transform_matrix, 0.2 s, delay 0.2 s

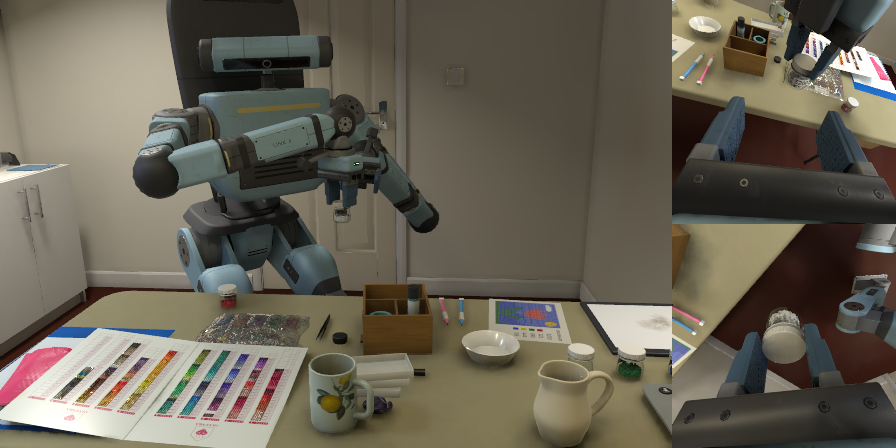R 543 -99 218, 0 0 -100, -98 -19 0, 39. L 467 15 230, 69 -67 -29, -67 -74 11, 72. Camera 1594 -880 505, -78 57 -25, 59 80 -3
right matrix: 0.192 -0.981 0.000 0.543 -0.981 -0.192 -0.001 -0.099 0.001 0.000 -1.000 0.218; gripper: 0.039
left matrix: 0.286 -0.669 0.686 0.467 -0.120 -0.735 -0.667 0.015 0.951 0.108 -0.290 0.230; gripper: 0.072

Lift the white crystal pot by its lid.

right matrix: 0.215 -0.977 0.000 0.543 -0.977 -0.215 -0.001 -0.083 0.001 0.000 -1.000 0.229; gripper: 0.029
left matrix: 0.150 -0.717 0.680 0.471 -0.063 -0.694 -0.718 0.009 0.987 0.065 -0.149 0.209; gripper: 0.069
